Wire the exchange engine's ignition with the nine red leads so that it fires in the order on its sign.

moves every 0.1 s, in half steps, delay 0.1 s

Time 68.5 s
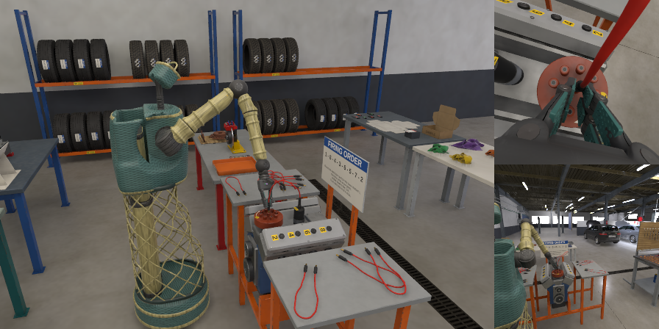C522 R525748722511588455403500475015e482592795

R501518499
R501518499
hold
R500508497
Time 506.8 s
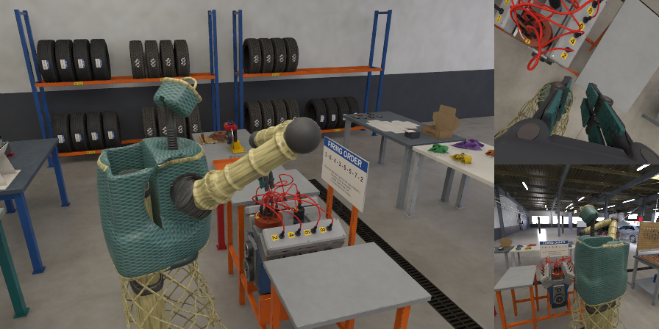C522 R518677638517598510550500414028e539582523

R499500501
done
